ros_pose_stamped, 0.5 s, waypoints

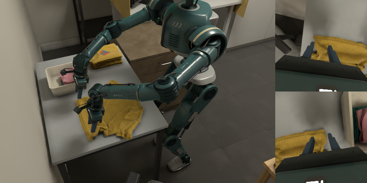R 622 -59 69, 24 -1 -97, 0 -100 1, 45. L 612 192 71, 24 0 -97, -1 -100 0, 45. Base. Camera 694 967 988, -28 -68 -68, -92 38 0
right_pose: {position: {x: 0.6219, y: -0.0594, z: 0.0693}, orientation: {x: 0.993, y: 0.003, z: 0.120, w: 0.004}}
right_gripper: {position: 0.0453}
left_pose: {position: {x: 0.6125, y: 0.1918, z: 0.0713}, orientation: {x: 0.993, y: -0.004, z: 0.122, w: 0.001}}
left_gripper: {position: 0.0452}
base: {forward: 0.0000, left: 0.0000, turn_left: 0.000}

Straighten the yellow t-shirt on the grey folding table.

right_pose: {position: {x: 0.6323, y: -0.0491, z: 0.0245}, orientation: {x: 0.992, y: 0.002, z: 0.126, w: 0.002}}
left_pose: {position: {x: 0.6248, y: 0.1924, z: 0.0243}, orientation: {x: 0.993, y: 0.000, z: 0.121, w: 0.004}}
base: {forward: 0.0001, left: 0.0000, turn_left: 0.000}
